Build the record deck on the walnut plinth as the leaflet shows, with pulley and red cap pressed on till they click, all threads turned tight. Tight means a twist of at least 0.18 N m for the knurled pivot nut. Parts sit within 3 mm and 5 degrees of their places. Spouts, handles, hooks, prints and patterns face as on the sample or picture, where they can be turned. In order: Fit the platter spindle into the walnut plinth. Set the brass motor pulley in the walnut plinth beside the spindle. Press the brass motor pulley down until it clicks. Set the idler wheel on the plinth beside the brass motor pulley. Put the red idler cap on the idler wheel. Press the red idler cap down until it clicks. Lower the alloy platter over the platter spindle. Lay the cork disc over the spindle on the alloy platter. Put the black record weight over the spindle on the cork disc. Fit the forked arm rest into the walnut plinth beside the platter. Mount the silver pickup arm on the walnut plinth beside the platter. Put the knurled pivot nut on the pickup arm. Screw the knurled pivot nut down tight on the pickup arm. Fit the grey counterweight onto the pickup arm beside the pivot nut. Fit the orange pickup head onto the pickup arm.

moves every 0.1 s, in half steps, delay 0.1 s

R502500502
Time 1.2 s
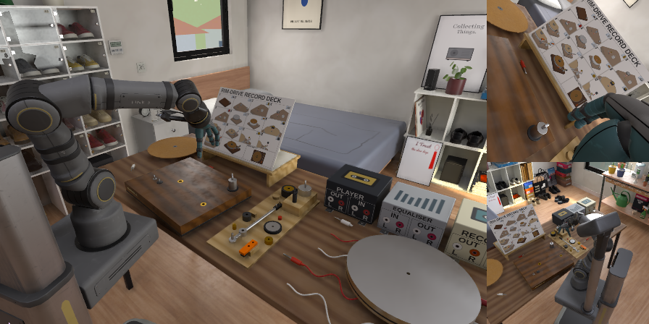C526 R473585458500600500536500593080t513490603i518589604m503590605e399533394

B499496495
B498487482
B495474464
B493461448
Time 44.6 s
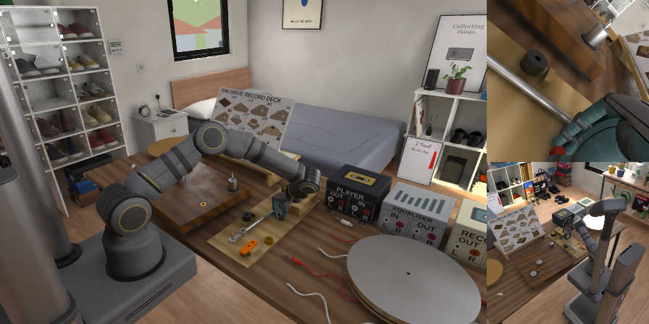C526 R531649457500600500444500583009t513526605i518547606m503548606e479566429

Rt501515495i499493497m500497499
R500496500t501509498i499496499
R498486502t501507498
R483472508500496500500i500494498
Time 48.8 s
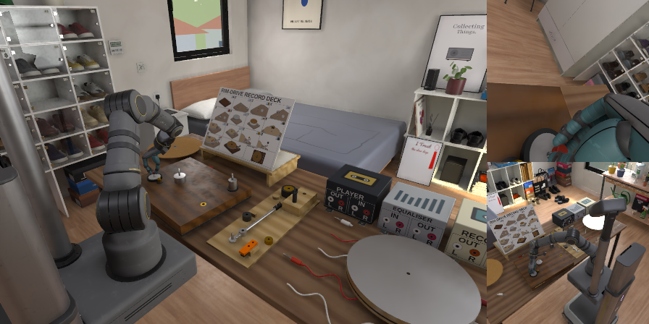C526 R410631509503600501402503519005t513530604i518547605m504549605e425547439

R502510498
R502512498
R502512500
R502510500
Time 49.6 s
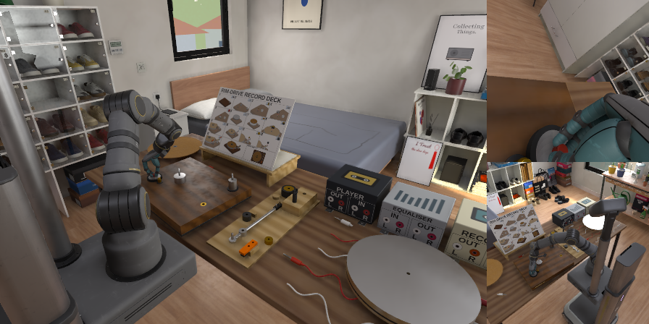C526 R410634509505600503402504519005t513530604i518547605m504549605e425547439

R502498498t500499500i500499500m500499500
Ri500501500m500501500
Rt500499500i500502500m500502500
Rt500498500i500503500m500503500
R502498500t500497500i500503500m500503500
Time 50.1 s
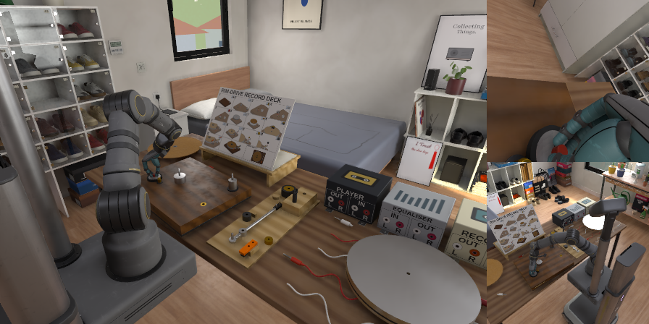C526 R410634509505600503402504519009t513528604i518548605m503550605e425547439

R500486500t500495500i500507500m500506500
R500474500
R498472500
R493480503498500502500
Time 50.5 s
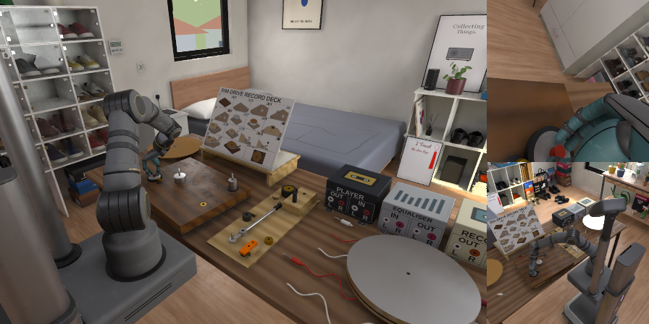C526 R410633510505600503402504519018t513524604i518554605m503555605e425547438

R480492509495500507500e490512511
R471498516495500509500
R476502513497500510500
hold
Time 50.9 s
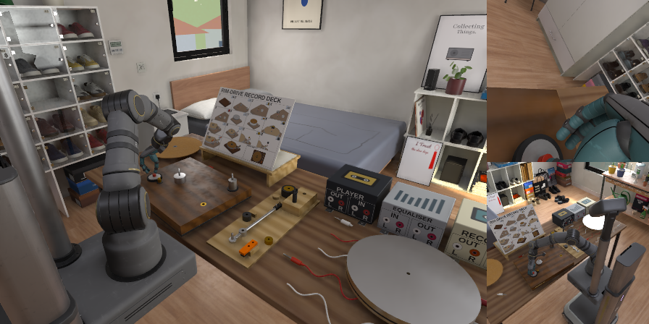C526 R407630511502600501402502519021t513523604i518556605m503557605e424548439

R496500501
hold
hold
hold
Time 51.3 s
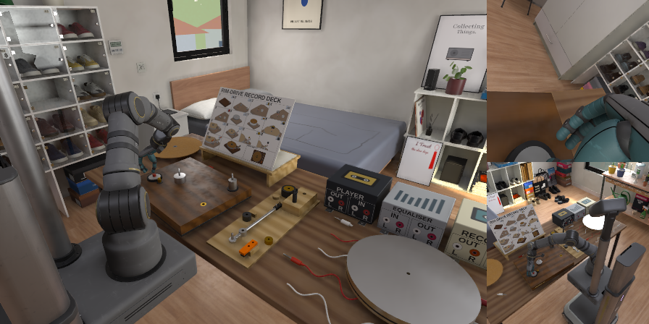C526 R405631512500600500402500519021t513523604i518556605m503557605e424549440

R502502498
R502508498
R502512498
R502512500
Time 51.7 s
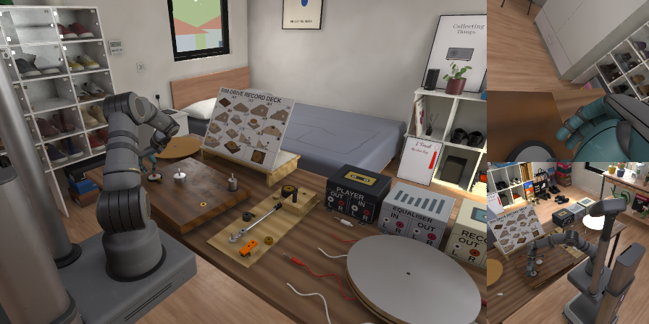C526 R405631512500600500402500519021t513523604i518556605m503557605e424549441

R502514500t500499501
R502518500
R502522498
R502524498
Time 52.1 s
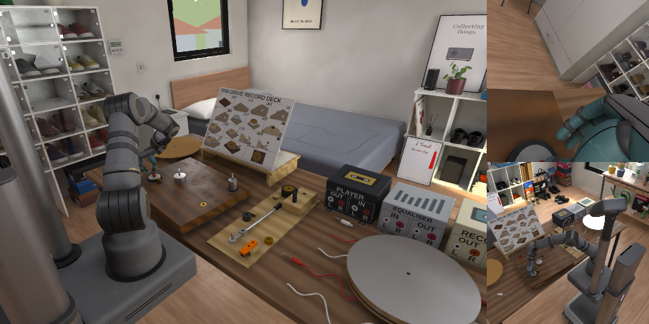C526 R405632512500600501402500519019t514524604i518556605m503557605e423549441

R502524498t499496501
Rt499494502
Rt498491502
Rt498490502
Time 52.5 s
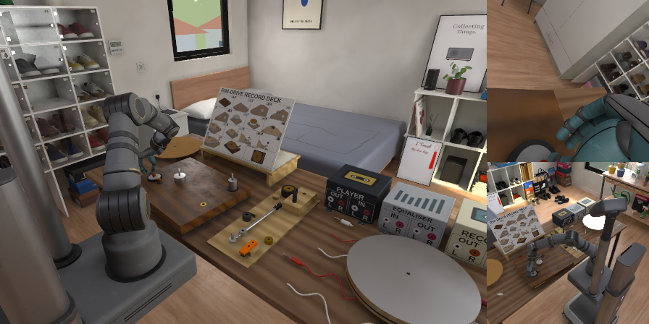C526 R405632512500600501402500519016t514528603i518556605m503557605e423549441

Rt498489503
Rt498488503
R504524499t498487503
R504528499t498486503
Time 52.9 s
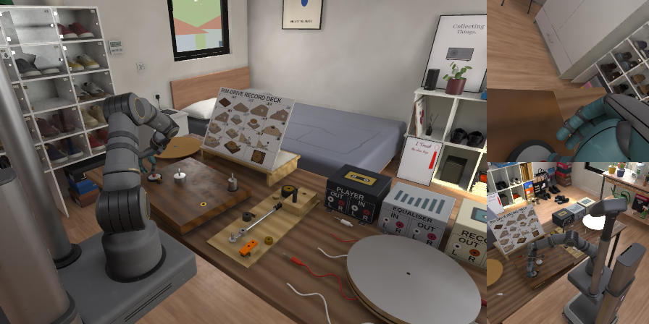C526 R405632512500600501402500519016t513527603i518556605m503557605e423549441

R504534499t498485503
R504538499t498484503
R506540499t498483503
R506542499t497482502
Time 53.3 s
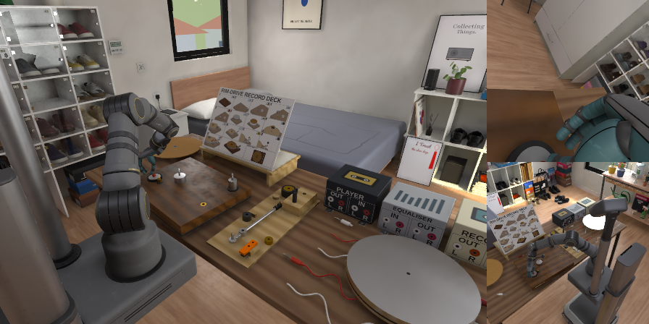C526 R405632512500600501402500519016t513527603i518556605m503557605e423549441

Rt497480502
Rt497479502
R506540499498500502500t497478503
Rt497477503
R506538499t497476503
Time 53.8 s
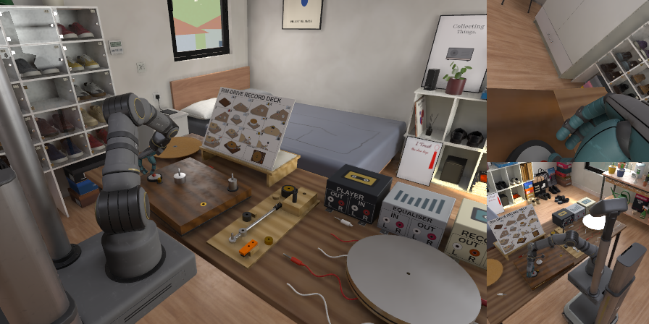C526 R405633512501600501402501519017t513527602i518556605m503557605e423550441

R506534499t497475503
R506530499t497474503
R506524499t497474503
R508518497t497474503
R510512497t497474502
